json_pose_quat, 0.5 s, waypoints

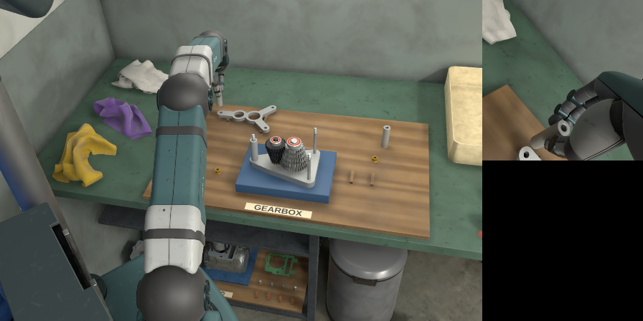R 507 609 100, 0 0 -100, 61 79 0, 10, tips 15 34 124, 24 59 125, 7 59 125. Base. Camera -69 -478 930, 37 64 -67, 83 -55 -7
{"arm": {"position": [0.507, 0.609, 0.100], "rotation": [0.000, 0.322, 0.947, 0.001], "gripper": 0.010, "thumb": [0.015, 0.034, 0.124], "index": [0.024, 0.059, 0.125], "middle": [0.007, 0.059, 0.125]}, "base": [0.000, 0.000, 0.000]}

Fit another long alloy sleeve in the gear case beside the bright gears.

{"arm": {"position": [0.546, 0.423, 0.156], "rotation": [0.000, 0.426, 0.905, 0.002], "gripper": 0.000, "thumb": [0.016, 0.046, 0.120], "index": [0.023, 0.053, 0.123], "middle": [0.006, 0.053, 0.123]}}
